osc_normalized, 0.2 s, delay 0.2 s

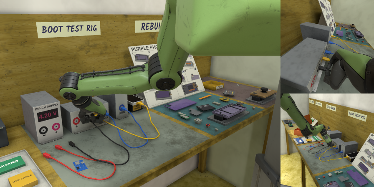R 363 -533 38, 30 -26 -92, -81 -58 -10, 0, tips 17 38 106, 19 56 108, 6 44 70, -10 40 64. Base. Camera 178 277 426, -1 -95 -32, -100 1 0

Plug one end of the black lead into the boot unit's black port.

[-0.016, 0.015, -0.006, 0.000, 0.000, 0.000, 0.87, 0.000, 0.000, 0.000, -0.001, 0.006, -0.001, 0.000, -0.001, 0.008, 0.000, 0.000, 0.000, 0.000, 0.000, 0.000]
